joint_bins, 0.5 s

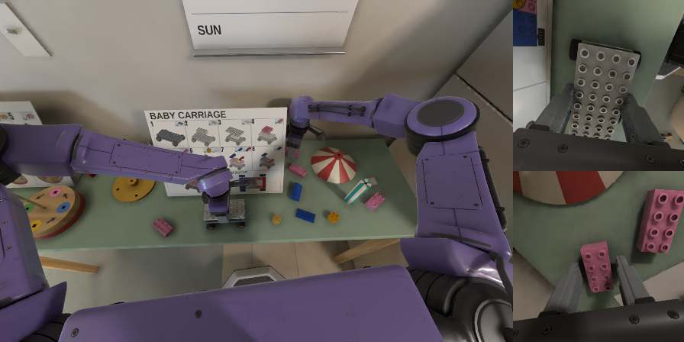R joints 104 30 50 75 -46 -74 -6, 592 -219 25, 0 0 -100, -88 48 0, 46. L joints 115 27 57 124 78 72 -25, 358 64 60, 1 1 -100, -100 7 -1, 63. Torso joints 695. Base. Camera 120 -9 619, 55 -7 -83, -12 -99 0

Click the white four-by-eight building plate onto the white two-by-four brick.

128 127 128 127 129 128 127 52 128 127 128 128 128 129 128 199 128 128 128 128
